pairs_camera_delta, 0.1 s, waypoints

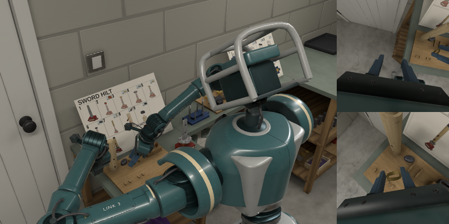R -151 197 1331, -50 74 46, -4 -55 84, 40. L -266 215 1116, -23 60 76, 78 -35 51, 48. Base. Camera 1791, -1 -84 -55

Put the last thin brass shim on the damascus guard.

R: position x=+14 y=-21 z=+5 rotation rx=-0.1 ry=-8.0 rz=-5.2 grip=-9 | L: position x=+0 y=+0 z=+1 rotation rx=+0.2 ry=+0.0 rz=+0.4 | base forward=+0 left=+0 turn_left=+0.0
